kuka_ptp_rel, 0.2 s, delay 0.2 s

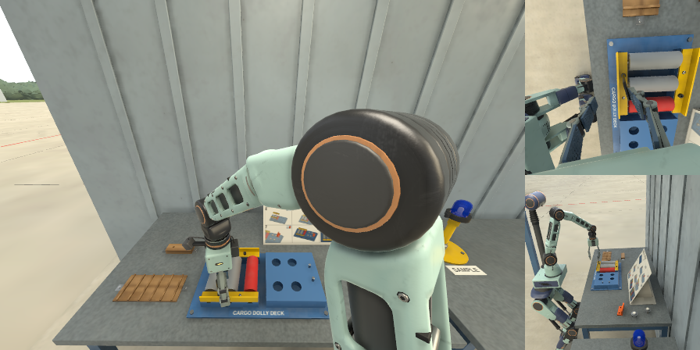R joints -21 14 19 115 -6 52 -59, 356 249 141, 0 -1 -100, 98 21 -1, 70. Torso joints 302. Base. Camera 12 135 664, 91 0 -41, 0 -100 0

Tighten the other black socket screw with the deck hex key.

PTP_REL {A1 -1.33, A2 4.26, A3 -0.13, A4 -6.19, A5 -1.38, A6 2.05, A7 1.41}
